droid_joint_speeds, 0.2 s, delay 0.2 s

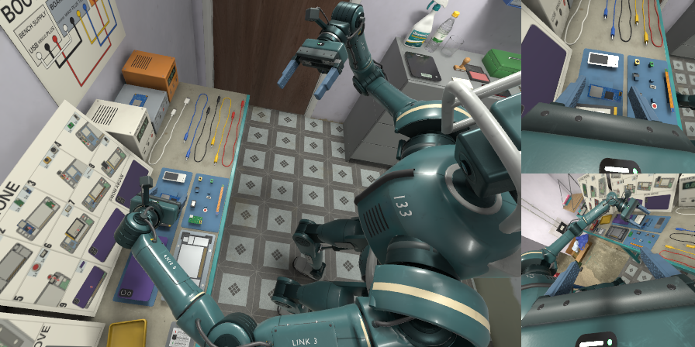R joints 57 54 -17 117 -64 80 9, 396 -154 338, 17 86 -48, 82 -39 -41, 110. L joints 67 31 -67 58 -69 61 -68, 627 125 43, 18 -73 -66, -98 -21 -4, 78. Torso joints 380. Base. Camera 339 368 750, 10 -52 -85, -91 -39 14

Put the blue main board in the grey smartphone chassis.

[0.00, 0.00, 0.00, 0.00, 0.00, 0.00, 0.00, 0.00, 0.00, 0.00, 0.00, 0.00, 0.00, 0.00, 0.00, 0.29, 0.000, 0.000, 0.000, 0.00]
